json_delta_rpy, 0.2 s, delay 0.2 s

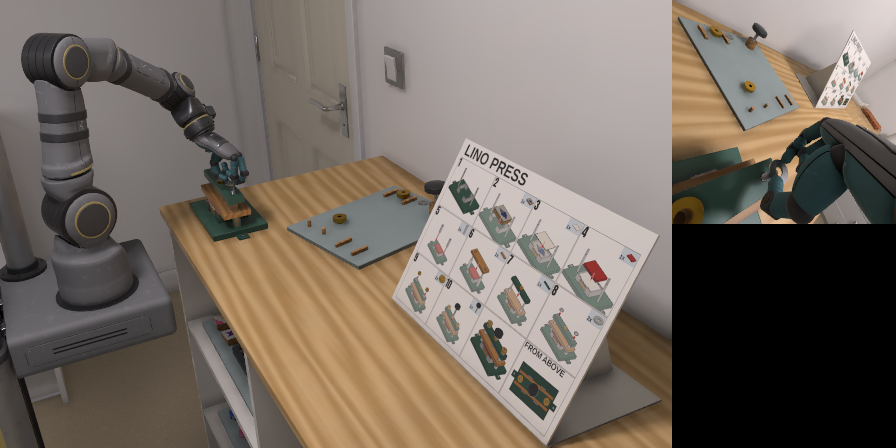R 366 112 1056, 1 -1 -100, 51 -86 1, 10, tips 14 23 91, 15 54 92, 5 36 55. Base. Camera -3 -1328 1652, 34 83 -43, 91 -41 -7

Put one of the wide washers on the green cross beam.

{"arm": {"position": {"x": -0.7, "y": -0.1, "z": -4.6}, "grip": 0.00}}
